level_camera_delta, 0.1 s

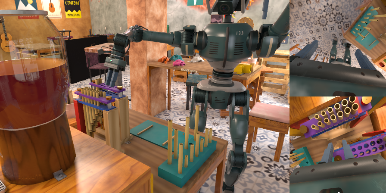R -172 289 990, -29 92 -25, -66 0 75, 28. L 494 2 823, 0 100 0, -96 0 29, 110. Base. Camera 615, -1 34 94, 100 2 0

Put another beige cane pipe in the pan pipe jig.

R536507459500489500500 L500500500 B500500500
